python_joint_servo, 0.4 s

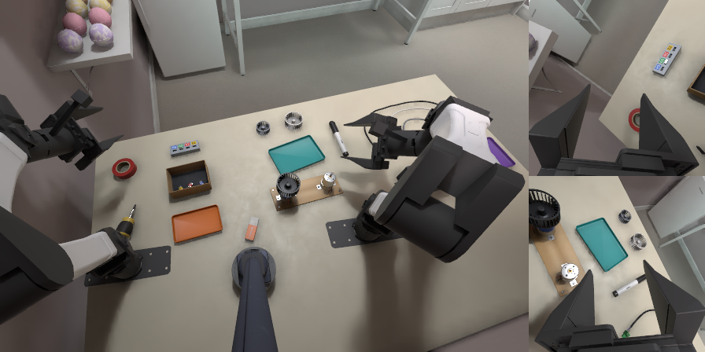R joints -45 -30 142 68 37 44, 244 -266 147, 57 56 -60, 79 -18 58, 75. L joints -27 -26 135 34 53 95, 361 303 175, 70 -31 -64, -70 -44 -56, 75. Camera -94 -10 628, 49 -7 -87, -15 -99 0
right.servo_j([-0.787, -0.528, 2.475, 1.189, 0.643, 0.765])
right.gripper.move(0.075)
left.servo_j([-0.480, -0.458, 2.355, 0.597, 0.931, 1.653])
left.gripper.move(0.075)

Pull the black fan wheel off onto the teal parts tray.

right.servo_j([-0.388, -0.574, 2.334, 1.212, 0.848, 0.613])
